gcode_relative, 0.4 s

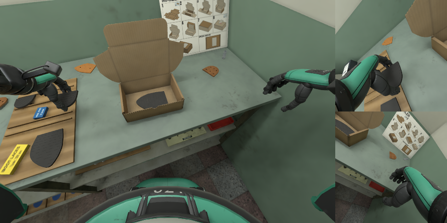R 388 -359 150, 0 0 -100, 95 30 0, 60, tips 15 9 124, 21 85 126, 4 84 125, -13 85 122, -27 87 109. L 413 369 119, -2 -1 -100, -94 -33 2, 67, tips 15 -6 125, 24 -88 126, 6 -88 125, -10 -42 56, -22 -42 51. Base. Head 0 50. Camera 122 0 478, 55 0 -83, 0 -100 0

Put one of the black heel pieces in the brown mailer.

T1 G91 G1 X0.0 Y0.0 Z0.0 A0.0 B0.0 C0.0 S60.2
T2 G91 G1 X12.5 Y-54.1 Z0.8 A0.1 B-0.2 C-0.2 S52.1
